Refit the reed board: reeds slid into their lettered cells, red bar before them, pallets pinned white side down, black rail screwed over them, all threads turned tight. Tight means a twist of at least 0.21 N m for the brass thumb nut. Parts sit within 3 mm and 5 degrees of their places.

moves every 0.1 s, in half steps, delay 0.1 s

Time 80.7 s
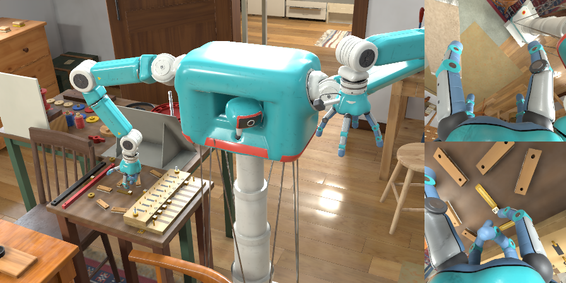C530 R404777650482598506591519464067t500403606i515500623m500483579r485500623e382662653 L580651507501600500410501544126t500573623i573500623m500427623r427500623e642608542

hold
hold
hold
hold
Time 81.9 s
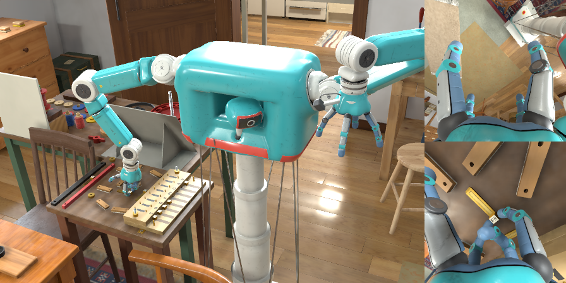C530 R404787650483598508589519458067t500403606i515500623m500483579r485500623e383670650 L580651507501600500410501544126t500573623i573500623m500427623r427500623e642608542

Ri491500499r509500499
Ri487500495r513500495
Ri486500494r514500494
Ri483500490r516500491
hold
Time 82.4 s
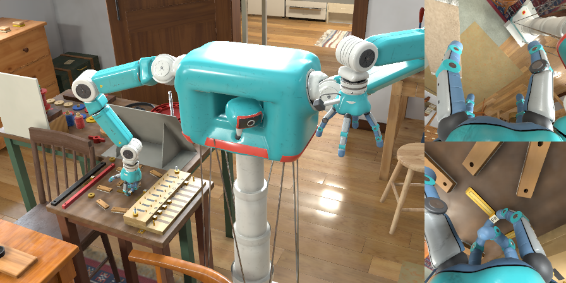C530 R404787650483598508589519458067t500403606i511500624m500483579r488500623e383670650 L580651507501600500410501544126t500573623i573500623m500427623r427500623e642608542

Ri484500491
hold
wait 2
R500478500
R500452500
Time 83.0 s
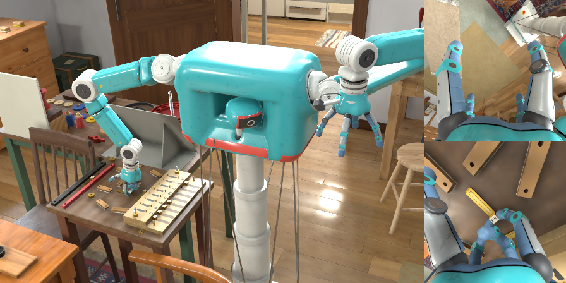C530 R404787650483598508589519458067t500403606i511500623m500483579r488500623e383670650 L580651507501600500410501544126t500573623i573500623m500427623r427500623e642608542

R501426498
R506412494502500501500
R519424475501500503500
R534450453501500503500
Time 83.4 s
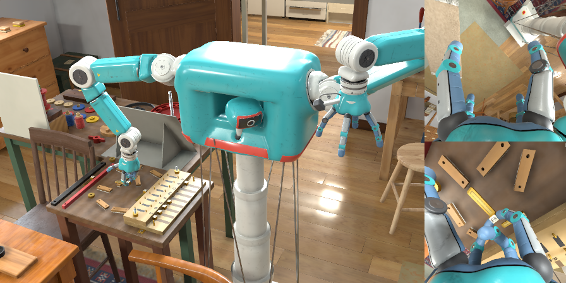C530 R404774649483598508589519458067t500403606i511500623m500483579r488500623e383656655 L580651507501600500410501544126t500573623i573500623m500427623r427500623e642608542

R551478429502500505500e489522454
R569496414504500508500
R581502414504500508500
R593504425504502508500
